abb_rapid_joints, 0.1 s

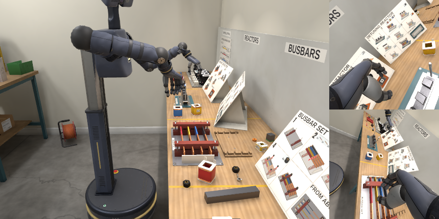R joints 33 107 -44 121 127 -48 -54, 371 -371 1122, 1 0 -100, 54 84 0, 25, tips 15 27 125, 21 67 125, 4 67 125, -13 67 121, -28 69 109. L joints 31 39 -9 101 54 -84 -9, 570 303 1070, 2 -1 -100, -88 47 -2, 48, tips 15 -15 125, 24 -78 126, 6 -77 126, -10 -40 66, -22 -39 60. Torso joints 819. Base. Camera 347 -1497 1464, 0 93 -36, 100 0 -1
T_ROB_R: MoveAbsJ [33.0,107.1,-44.0,120.7,127.5,-47.7,-53.5], vmax, fine, tool0;
T_ROB_R: g_MoveTo 25.3;
T_ROB_R: Set_thumb [15.0,26.6,124.8];
T_ROB_R: Set_index [21.0,67.1,125.1];
T_ROB_R: Set_middle [4.3,66.7,125.4];
T_ROB_R: Set_ring [-12.8,67.0,121.3];
T_ROB_R: Set_little [-28.1,68.9,108.8];
T_ROB_L: MoveAbsJ [30.6,39.4,-9.4,101.0,54.2,-84.3,-9.4], vmax, fine, tool0;
T_ROB_L: g_MoveTo 47.8;
T_ROB_L: Set_thumb [14.9,-15.1,124.6];
T_ROB_L: Set_index [23.5,-78.4,125.9];
T_ROB_L: Set_middle [6.3,-77.4,125.5];
T_ROB_L: Set_ring [-9.9,-39.9,65.9];
T_ROB_L: Set_little [-21.7,-39.4,59.5];
Set_torso [819.4];
Set_base [0.0,0.0,0.0];

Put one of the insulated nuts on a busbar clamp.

T_ROB_R: MoveAbsJ [33.0,107.1,-44.0,120.7,127.5,-47.8,-53.6], vmax, fine, tool0;
T_ROB_R: Set_middle [4.4,66.6,125.4];
T_ROB_R: Set_ring [-12.8,67.2,121.3];
T_ROB_R: Set_little [-28.0,69.1,108.8];
T_ROB_L: MoveAbsJ [25.3,43.6,-4.0,100.3,52.0,-81.9,-5.2], vmax, fine, tool0;
T_ROB_L: g_MoveTo 37.1;
T_ROB_L: Set_thumb [15.9,-24.1,123.6];
T_ROB_L: Set_index [23.5,-72.4,124.9];
T_ROB_L: Set_middle [6.3,-72.4,124.5];
T_ROB_L: Set_ring [-9.9,-40.9,63.9];
T_ROB_L: Set_little [-20.7,-39.4,57.5];
